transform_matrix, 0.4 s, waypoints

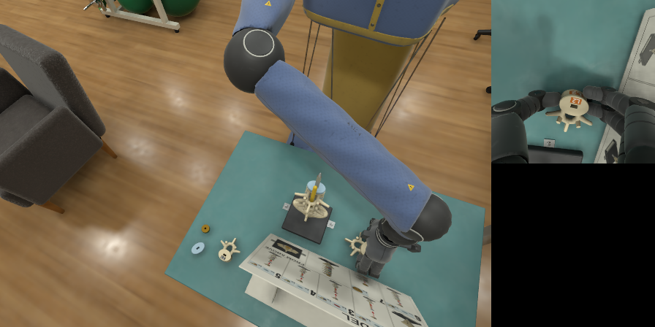R 641 342 7, 0 -1 -100, 97 25 -1, 35, tips 0 -30 160, 15 25 160, -15 30 162. Base. Camera 927 216 871, -34 -36 -87, -57 81 -11
matrix: -0.247 0.969 -0.005 0.641 0.969 0.247 -0.008 0.342 -0.006 -0.007 -1.000 0.007; gripper: 0.035; thumb: 0.000 -0.030 0.160; index: 0.015 0.025 0.160; middle: -0.015 0.030 0.162
base: 0.000 0.000 0.000

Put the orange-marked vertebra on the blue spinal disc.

matrix: -0.246 0.969 -0.006 0.641 0.969 0.246 -0.008 0.342 -0.006 -0.007 -1.000 0.006; gripper: 0.018; thumb: 0.000 -0.021 0.156; index: 0.015 0.019 0.157; middle: -0.015 0.020 0.158
